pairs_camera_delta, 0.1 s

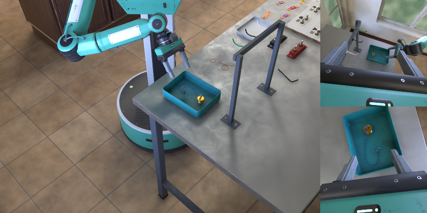R 79 -148 1460, 42 86 30, -76 51 -40, 74. L 339 -476 1203, -50 87 -4, -80 -44 40, 110. Camera 1113, -6 -66 -75

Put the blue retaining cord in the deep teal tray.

R: position x=-11 y=-31 z=-20 rotation rx=+0.1 ry=+0.0 rz=+0.1 grip=+8 | L: position x=+0 y=+0 z=+0 rotation rx=+0.0 ry=+0.0 rz=+0.0
